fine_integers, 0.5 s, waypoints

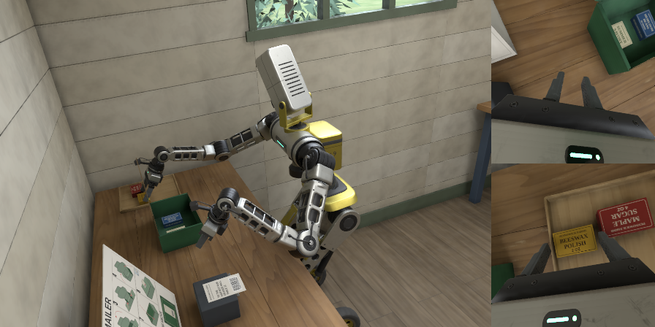R 702 -252 43, 56 5 -83, 9 -100 0, 92. L 510 274 104, 48 -29 -83, -52 -85 0, 34. Base. Camera 556 1304 892, -19 -87 -45, -96 27 -10
70198,-25198,4271,-29736,-1335,-9133,9156,50980,27398,10434,27523,-7765,8443,3379,0,0,0

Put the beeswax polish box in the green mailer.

70511,-25118,3049,-29670,-1533,-9330,5142,50980,27418,10512,27520,-7766,8444,3379,-13,0,0
